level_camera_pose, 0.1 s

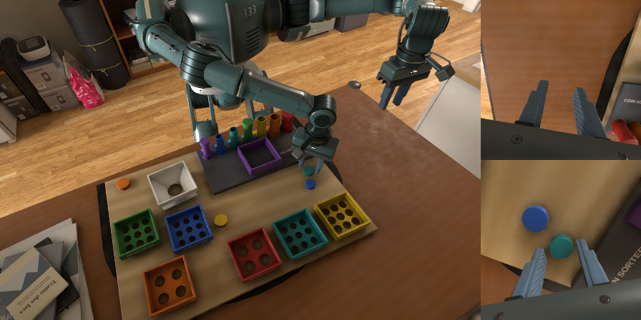R 169 638 490, 0 100 0, -88 0 47, 39. L 375 486 580, 1 100 0, -95 1 -30, 33. Base. Camera 683, -4 77 63, 100 5 0
R542660373500600500412500547039 L594622395501600500405501470033 B500500500

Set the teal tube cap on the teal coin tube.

R542662373
